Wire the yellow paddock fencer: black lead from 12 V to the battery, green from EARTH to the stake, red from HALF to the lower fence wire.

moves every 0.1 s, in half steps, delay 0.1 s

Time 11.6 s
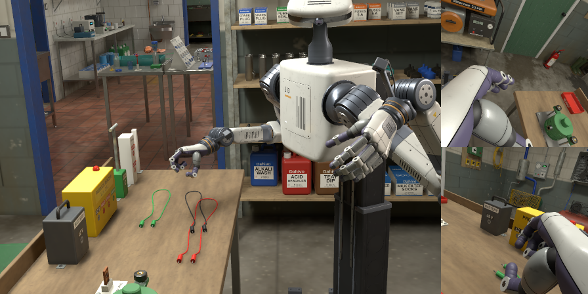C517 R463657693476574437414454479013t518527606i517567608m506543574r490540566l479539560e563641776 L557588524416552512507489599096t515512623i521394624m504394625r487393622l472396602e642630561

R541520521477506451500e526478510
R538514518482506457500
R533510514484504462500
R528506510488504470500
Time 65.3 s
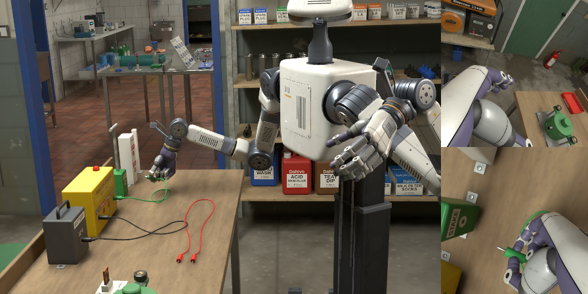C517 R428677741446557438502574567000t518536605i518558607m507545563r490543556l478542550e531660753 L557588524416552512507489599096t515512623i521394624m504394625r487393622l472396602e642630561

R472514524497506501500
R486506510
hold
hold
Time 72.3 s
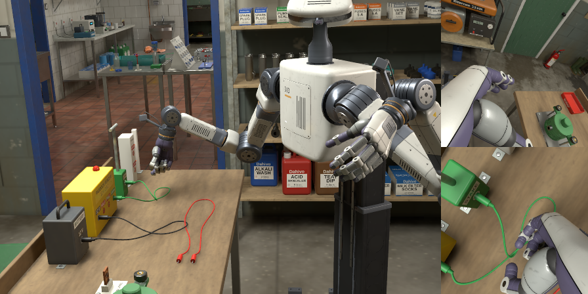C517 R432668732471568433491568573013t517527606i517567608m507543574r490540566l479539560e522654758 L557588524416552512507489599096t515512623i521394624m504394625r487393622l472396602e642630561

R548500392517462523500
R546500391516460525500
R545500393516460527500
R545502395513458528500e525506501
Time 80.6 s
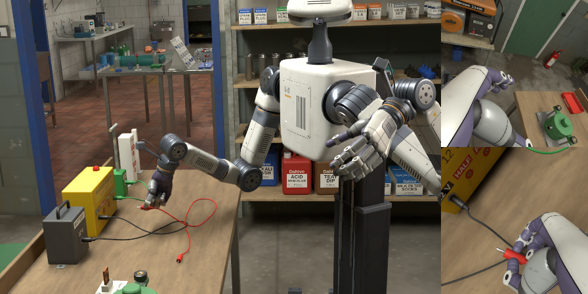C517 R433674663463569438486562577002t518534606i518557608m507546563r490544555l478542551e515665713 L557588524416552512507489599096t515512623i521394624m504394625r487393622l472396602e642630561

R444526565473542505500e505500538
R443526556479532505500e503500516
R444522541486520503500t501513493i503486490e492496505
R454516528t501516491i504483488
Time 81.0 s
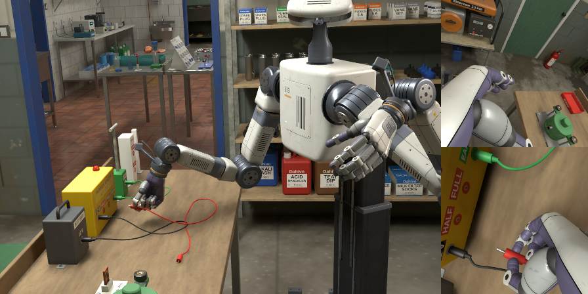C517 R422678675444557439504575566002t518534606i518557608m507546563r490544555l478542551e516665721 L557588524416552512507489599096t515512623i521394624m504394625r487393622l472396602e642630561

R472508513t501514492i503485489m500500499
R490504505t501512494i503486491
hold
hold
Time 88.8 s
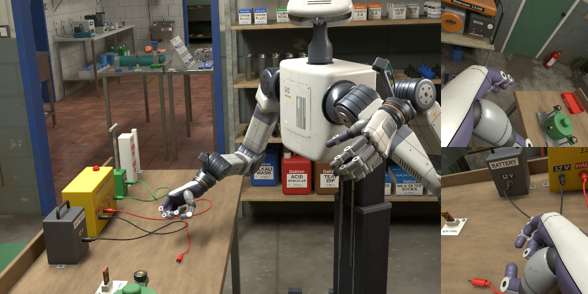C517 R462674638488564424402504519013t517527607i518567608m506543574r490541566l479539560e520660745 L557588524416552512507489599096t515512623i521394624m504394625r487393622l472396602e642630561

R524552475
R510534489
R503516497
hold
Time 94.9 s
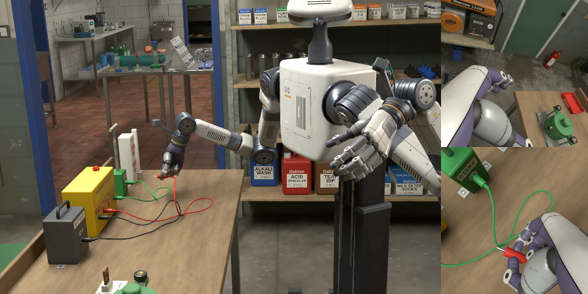C517 R440673733469569435480562576000t518536605i518557608m506545563r490543556l478542551e535656760 L557588524416552512507489599096t515512623i521394624m504394625r487393622l472396602e642630561

R482518630480542501500
R482518632482538502500
R477520632483534505500
R473520626485528505500
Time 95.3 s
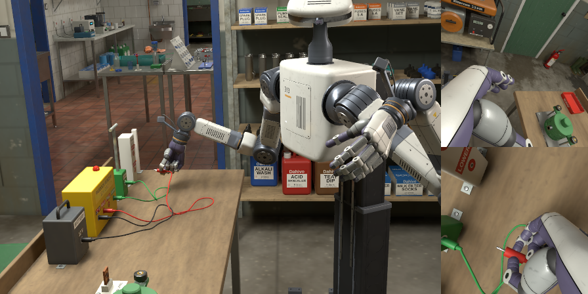C517 R436676758451560437499572569000t518536605i518557608m506545563r490543556l478542551e538656760 L557588524416552512507489599096t515512623i521394624m504394625r487393622l472396602e642630561

R470520617490522503500
R467516596495516502500
R464516570
R468512541
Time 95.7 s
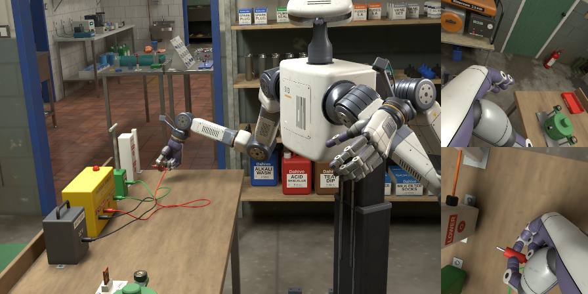C517 R429679779442554440506577564000t518536605i518557608m506545563r490543556l478542551e533654763 L557588524416552512507489599096t515512623i521394624m504394625r487393622l472396602e642630561

R482506519
hold
hold
hold
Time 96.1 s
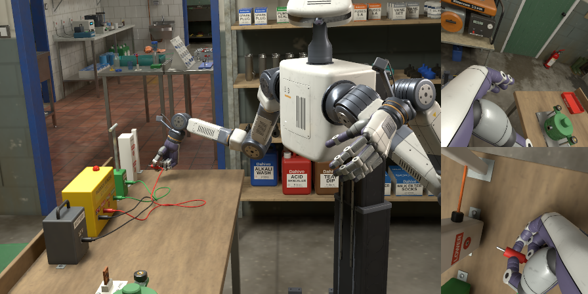C517 R426681783441555440506577564000t519536605i518557608m506545563r490543556l478542551e529652764 L557588524416552512507489599096t515512623i521394624m504394625r487393622l472396602e642630561

R489504496498494493500
R474506495498486489500
R463506495497480484500
R467506497499478480500
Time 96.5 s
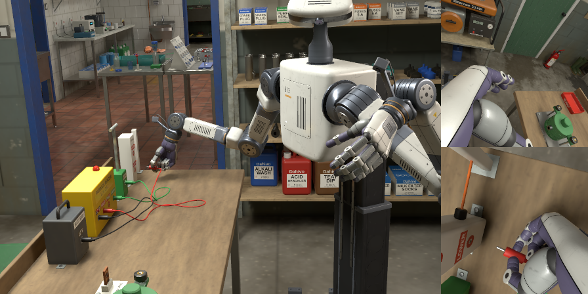C517 R423681782447557437506577564000t519536605i518557608m506545563r490543556l478542551e525650765 L557588524416552512507489599096t515512623i521394624m504394625r487393622l472396602e642630561

R469504497499480480500
R470502500500482483500
R470502500500488489500t503527480i507473477
R472502500500492494500
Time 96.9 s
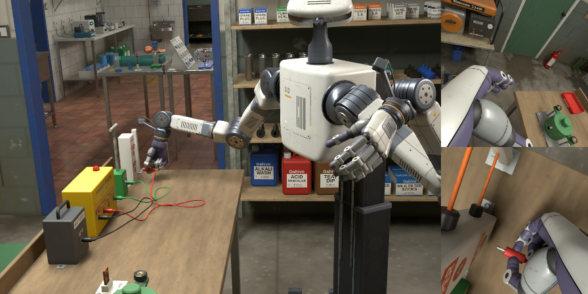C517 R418683782463561430507577564000t519536605i518557608m506545563r490543556l478542551e513643768 L557588524416552512507489599096t515512623i521394624m504394625r487393622l472396602e642630561

R478502501
R485500501
R489500502
R489500502
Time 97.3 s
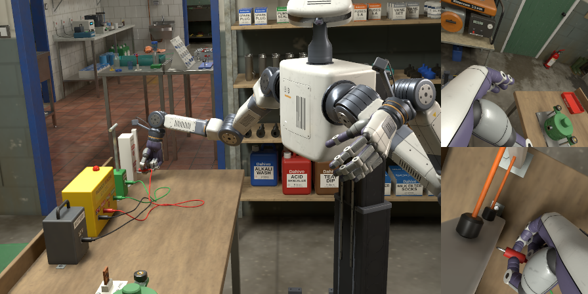C517 R414683781465562430507577564000t518536606i518557608m506545563r490543556l478542551e507639768 L557588524416552512507489599096t515512623i521394624m504394625r487393622l472396602e642630561

R489500502
R487498500
hold
hold
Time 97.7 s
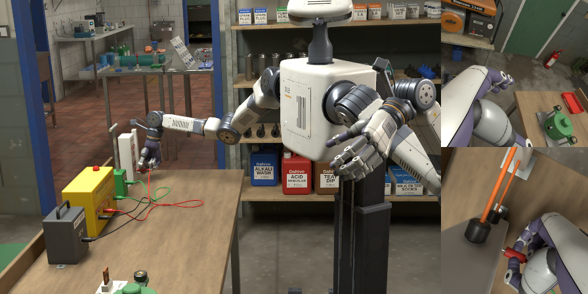C517 R412683782465562430507577564000t517536605i518557608m506545563r490543556l478542551e505638767 L557588524416552512507489599096t515512623i521394624m504394625r487393622l472396602e642630561

hold
R490498498500500500500
R485496499499502497500
R478494496499504496500
R476494496500504494500
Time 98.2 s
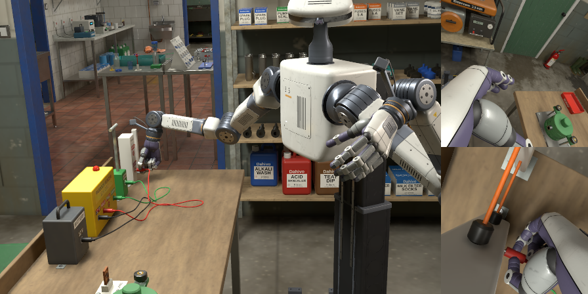C517 R411683782465562430508577564000t517536605i518558608m506545563r490543556l478542551e503637767 L557588524416552512507489599096t515512623i521394624m504394625r487393622l472396602e642630561

R477492494499504496500
R476492496499504497500
R474494495
R474494495
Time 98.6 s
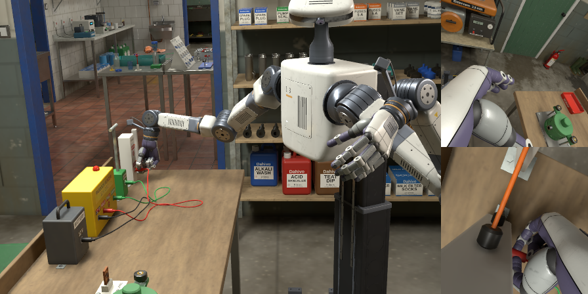C517 R410682782466563431514576563000t515538605i518559607m506545563r490543556l478542551e500635766 L558588524415552512508489599096t515512623i521394624m504394625r487393622l472396602e642630561

hold
R483492494
hold
hold
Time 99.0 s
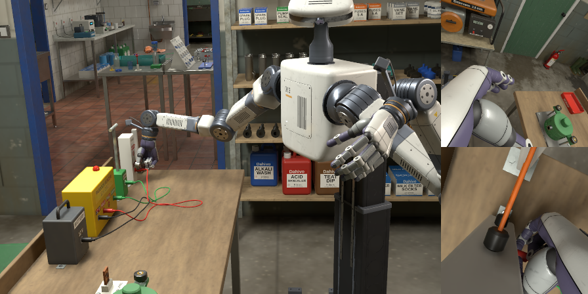C517 R409682782466564431515576563000t514539604i518560607m506545563r490543556l478542551e498634766 L557588524416552512507489599096t515512623i521394624m504394625r487393622l472396602e642630561

R491496497501496504500
R498500499
R502502501502494507500
R504504501
R504504501
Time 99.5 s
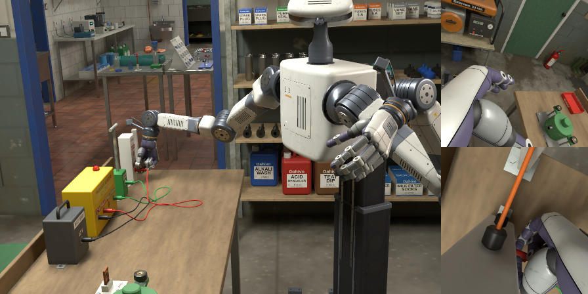C517 R409682782465563431512576563000t515539604i518560607m506545563r490543556l478542551e500635766 L557588524416552512507489599096t515512623i521394624m504394625r487393622l472396602e642630561

hold
R502502501500498500500
hold
hold
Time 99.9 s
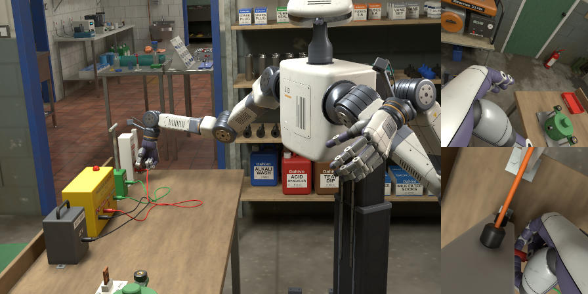C517 R409683782465563430510576564000t516538605i518560607m506545563r490543556l478542551e501636766 L557588524416552512507489599096t515512623i521394624m504394625r487393622l472396602e642630561

R499502502t502514491i503483491
Rt499500500i500499500
Rt500498500i499502500
R499500502t500497500i499505500
Rt501492500i499508500m500499503r500499502l500499501
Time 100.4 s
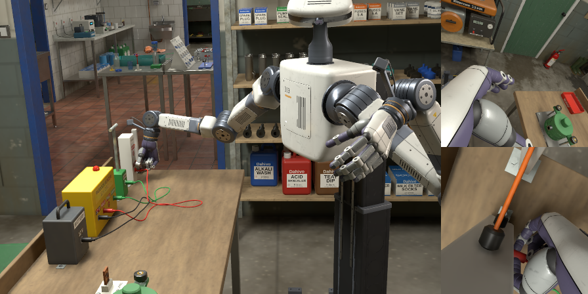C517 R410683782466563430510576564002t516535606i518560608m506545563r490543556l478542551e501635766 L557588524416552512507489599096t515512623i521394624m504394625r487393622l472396602e642630561

Rt501491501i499507500m500499506r500498506l500500503
Rt501493501i499503500r500499504l500499504
Rt501498501i500499500m500500506r500497504l501497504
Rt501501500m500500505r500498504l501498505
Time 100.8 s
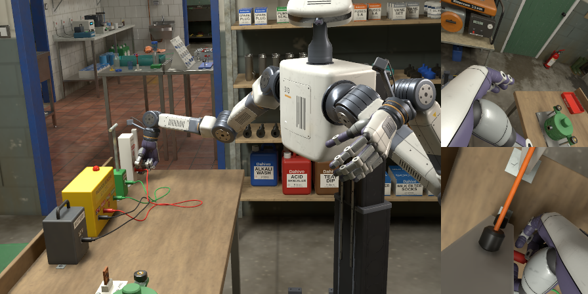C517 R410683782466563430510576564015t517526606i517568608m506544568r490542561l478541554e501635767 L557588524416552512507489599096t515512623i521394624m504394625r487393622l472396602e642630561

R505494504i500499500m500499505r500499505
R514486514
R532470524l500500501e531496526
R553452530e550498538
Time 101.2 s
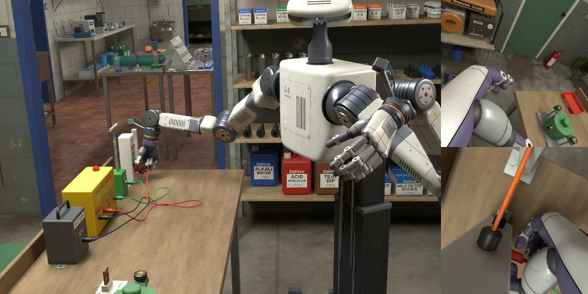C517 R410682783466563430510576564013t517527606i517566608m506543574r490540566l479539559e502635767 L557588524416552512507489599096t515512623i521394624m504394625r487393622l472396602e642630561

R570440524502502505500e578516537
R586436510507504515500e604540523
R597436497514506524500l501500501
R607438492522508534500
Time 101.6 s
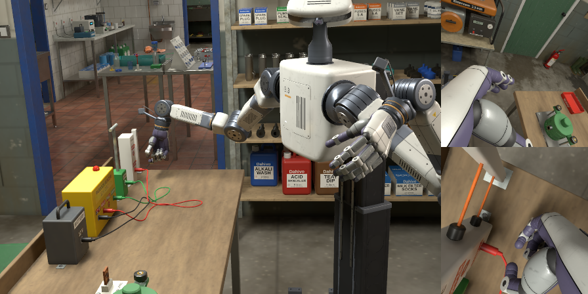C517 R422672788462563432508575565012t517528606i517566608m506543574r490540566l478539559e515638774 L557588524416552512507489599096t515512623i521394624m504394625r487393622l472396602e642630561

R610442489526510539500
R604450489524510539500
R593458491520510533500
R573468493514506524500
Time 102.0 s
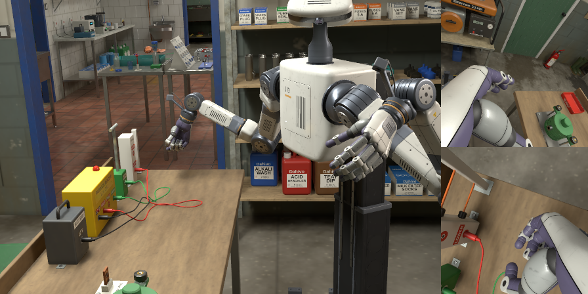C517 R442660787444562445496564576012t517528606i517566608m506543574r490540566l479539560e541650769 L557588524416552512507489599096t515512623i521394624m504394625r487393622l472396602e642630561

R553478494510504514500
R527488495504502508500
hold
hold
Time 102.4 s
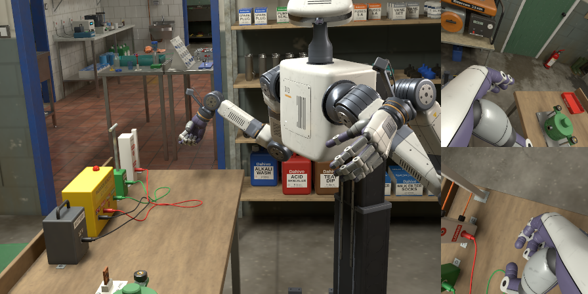C517 R453655786435558452491557581012t517528606i517566608m506543574r490540566l479539560e554655762 L557588524416552512507489599096t515512623i521394624m504394625r487393622l472396602e642630561

hold
hold
hold
hold
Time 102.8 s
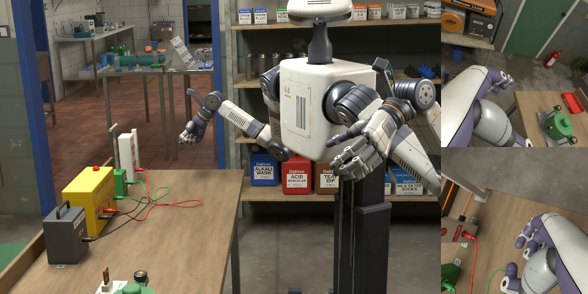C517 R453655786434558452491558581012t517528606i517566608m506543574r490540566l479539560e554655762 L557588524416552512507489599096t515512623i521394624m504394625r487393622l472396602e642630561

hold
hold
hold
hold
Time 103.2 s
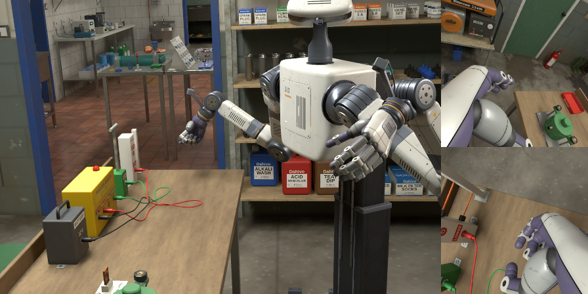C517 R452655786434558451491558581012t517528606i517566608m506543574r490540566l479539560e554655762 L557588524416552512507489599096t515512623i521394624m504394625r487393622l472396602e642630561

R502500501
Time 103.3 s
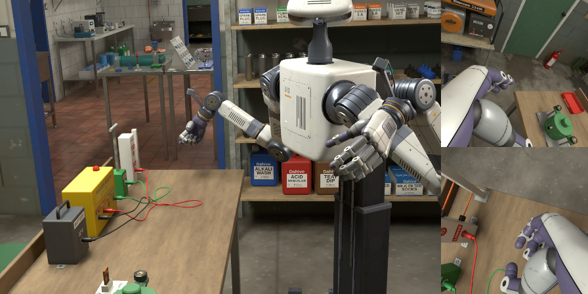C517 R452655786434558451491558581012t517528606i517566608m506543574r490540566l479539560e554655762 L557588524416552512507489599096t515512623i521394624m504394625r487393622l472396602e642630561

done
